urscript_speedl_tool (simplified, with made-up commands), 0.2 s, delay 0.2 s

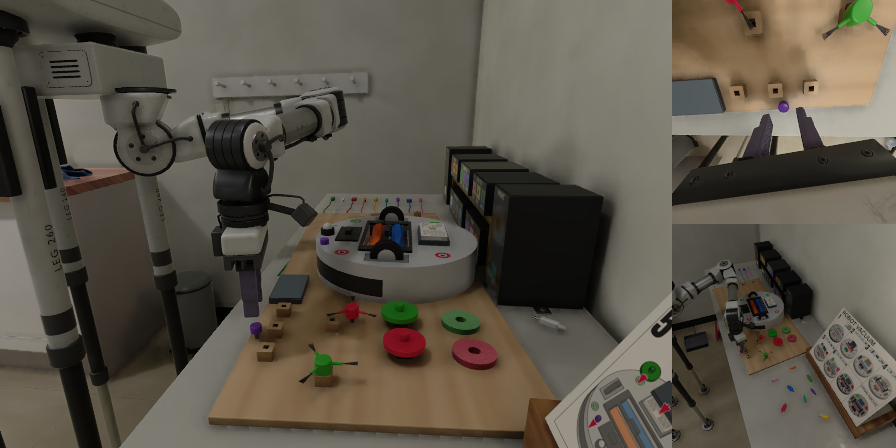R -127 264 496, 0 100 0, 9 0 -100, 34. Base. Camera 339, -1 29 96, 100 2 0

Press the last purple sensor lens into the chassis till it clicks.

speedl(in_tool([-0.002, 0.003, -0.001, 0.00, 0.00, 0.00]), a=5)
rq_move(176)
set_base([0.000, 0.000, 0.00])
